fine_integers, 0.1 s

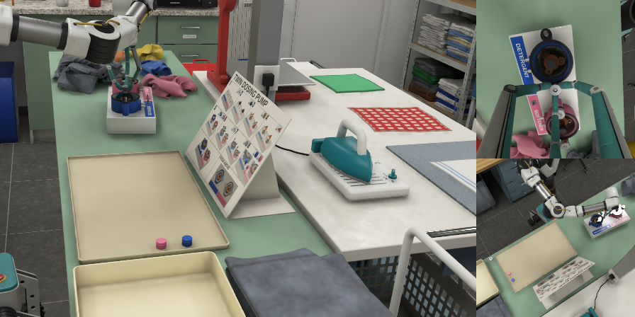R 562 88 126, 0 1 -100, -58 81 1, 20, tips 0 -17 199, 14 7 199, -15 8 200. Base. Camera 24 -1851 752, 42 82 -40, 90 -43 7
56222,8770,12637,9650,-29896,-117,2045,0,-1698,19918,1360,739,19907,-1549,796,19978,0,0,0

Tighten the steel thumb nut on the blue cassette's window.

56226,8854,12636,430,-31426,-120,570,0,-688,19613,-114,404,19425,-218,-107,19493,1,12,0
